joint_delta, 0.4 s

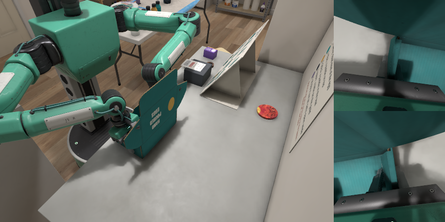R joints 93 52 -95 114 75 -78 63, 588 -236 27, 30 1 -95, 1 -100 -1, 30. L joints 95 15 -98 99 -103 81 -94, 585 -26 22, 29 0 -96, 1 -100 0, 9. Torso joints 474. Base. Camera 965 -535 689, -42 56 -71, 81 59 -1

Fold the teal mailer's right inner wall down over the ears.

R498509501498500502490470 L491499491497489492504491 T499 B500500500
